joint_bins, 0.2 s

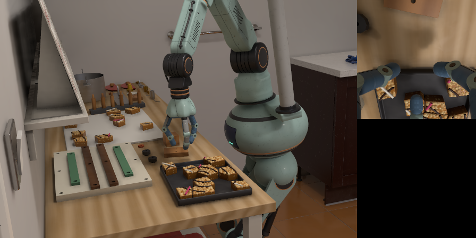R joints -44 26 110 -7 38 -103, 319 330 931, 0 1 -100, -89 46 1, 50, tips 0 -32 147, 29 16 147, -28 16 147. Torso joints 284. Base. Camera 566 1704 1418, -16 -95 -28, -98 19 -6

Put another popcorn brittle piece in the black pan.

151 117 144 130 122 158 89 128 128 128 128 128 128 128 128 128 128 128 128 128
